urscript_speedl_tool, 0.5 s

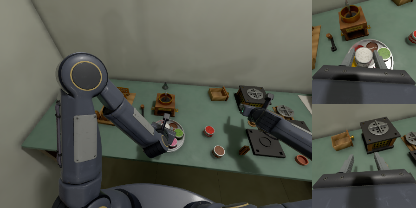R 483 591 482, 24 57 78, 95 0 -30, 57. L 44 612 379, 21 64 74, 90 16 -40, 51. Base. Head 7 49. Camera 720, 0 76 65, 100 0 0

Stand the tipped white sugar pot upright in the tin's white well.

speedl(in_tool([0.000, 0.000, 0.000, 0.00, 0.00, 0.00]), a=5) # right
rq_move(123) # right
speedl(in_tool([-0.007, 0.008, -0.015, -0.48, 0.38, 0.00]), a=5) # left
rq_move(150) # left
set_base([0.000, 0.000, 0.000])
set_head([0.00, 0.00])
